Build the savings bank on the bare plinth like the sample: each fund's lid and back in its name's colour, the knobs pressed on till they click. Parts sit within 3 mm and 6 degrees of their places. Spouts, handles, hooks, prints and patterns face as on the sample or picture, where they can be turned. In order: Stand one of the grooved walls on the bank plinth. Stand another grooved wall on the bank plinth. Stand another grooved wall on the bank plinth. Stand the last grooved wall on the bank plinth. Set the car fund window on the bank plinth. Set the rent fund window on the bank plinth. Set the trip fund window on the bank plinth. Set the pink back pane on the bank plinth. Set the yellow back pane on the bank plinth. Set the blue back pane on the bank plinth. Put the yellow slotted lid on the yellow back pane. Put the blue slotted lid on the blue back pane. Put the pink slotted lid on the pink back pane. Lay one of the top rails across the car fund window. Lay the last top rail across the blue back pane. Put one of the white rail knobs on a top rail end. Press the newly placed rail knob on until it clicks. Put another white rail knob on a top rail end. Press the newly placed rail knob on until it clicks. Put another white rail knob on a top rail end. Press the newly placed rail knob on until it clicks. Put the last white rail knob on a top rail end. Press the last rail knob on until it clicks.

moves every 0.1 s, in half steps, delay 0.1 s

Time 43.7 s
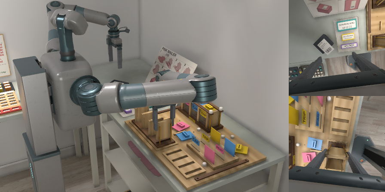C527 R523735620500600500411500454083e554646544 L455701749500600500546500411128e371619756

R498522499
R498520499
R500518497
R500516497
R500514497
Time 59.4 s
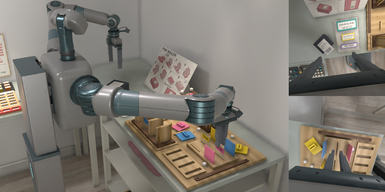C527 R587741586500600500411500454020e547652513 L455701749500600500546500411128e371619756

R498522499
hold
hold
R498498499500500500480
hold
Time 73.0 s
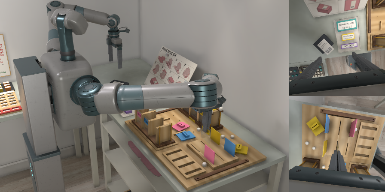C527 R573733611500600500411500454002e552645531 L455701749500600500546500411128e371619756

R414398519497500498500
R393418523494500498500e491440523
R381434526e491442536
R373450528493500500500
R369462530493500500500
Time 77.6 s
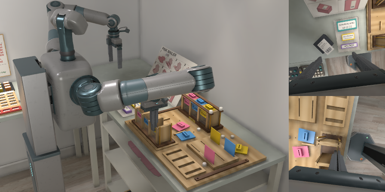C527 R511742625500600500411500454004e554643559 L455701749500600500546500411128e371619756

R500498497500500500500
R498492499500500500504e499488502
R498480499
R498458499
R500432497
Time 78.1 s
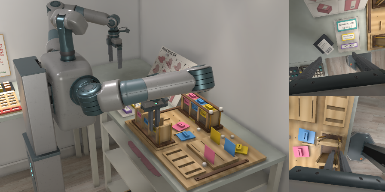C527 R511741625499600500411499454020e553641558 L455701749500600500546500411128e371619756

R509420492
R523424479
R547442463
R577462440e490486398
R600482425e489502380
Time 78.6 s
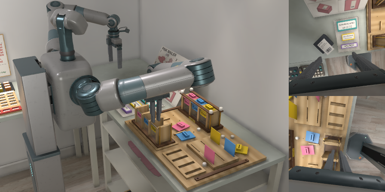C527 R514727623499600500411500454020e552633550 L454701749500600500546500411128e371619756

R610498415e486516378
R614510413e484528384
R614518413e481534394
R615522416500500497500e480534403
R615524416e479534415
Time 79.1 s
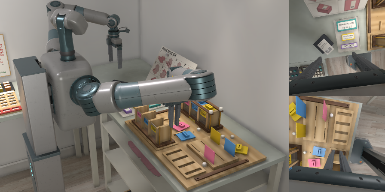C527 R537726606499600501411499454020e548636524 L455701749500600500546500411128e371619756

R614526413e479534425
R614526413e479530435
R609526416e482528450
R601524423e486524462
R584520437
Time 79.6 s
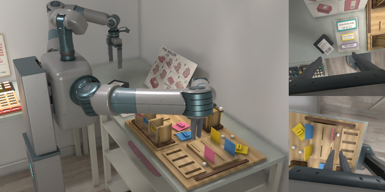C527 R561732588499600501411499454020e544642507 L455701749500600500546500411128e371619756

R560514455
R536506472
hold
hold
hold
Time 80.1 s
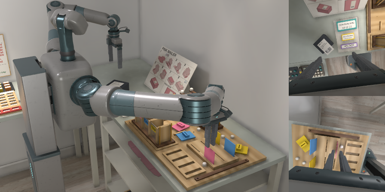C527 R574735579499600501411500454020e542645503 L455701749500600500546500411128e371619756

hold
hold
R500510500
R500524500498500499500
R500544500
R498554499
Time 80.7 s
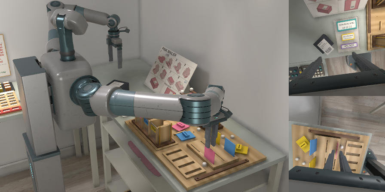C527 R574737579500600500411500454020e542647504 L455701749500600500546500411128e371619756

R498552499
R497540500
R498522499
hold
hold
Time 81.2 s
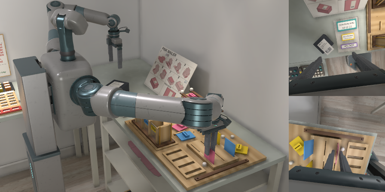C527 R574746579500600499411500454020e543650505 L455701749500600500546500411128e371619756

R498498499500500500480
hold
hold
hold
R498496499
R498486499
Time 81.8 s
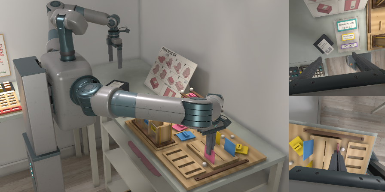C527 R574746579500600499411500454002e543650505 L455701749500600500546500411128e371619756

R498472499
R498452499e495476496
R496436502e494468495
R489422512e496464502
R477418528e500462513
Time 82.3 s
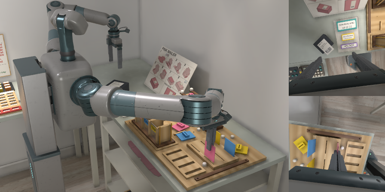C527 R574738579500600500411500454002e543647504 L455701749500600500546500411128e371619756

R458420554498500499500e509458534
R441426576e517454557
R429436592497500498500
R422444599
R418454601497500500500
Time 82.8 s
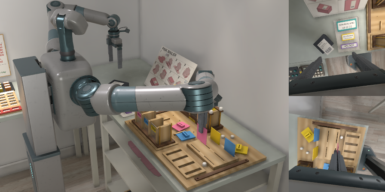C527 R564723593502600498411501454002e544638511 L455701749500600500546500411128e371619756

R418460604497500500500e523460604
R418466604497500500500e518458613
R420468605498500499500e514458620
R417472605498500499500e509462623
R417474605498500499500
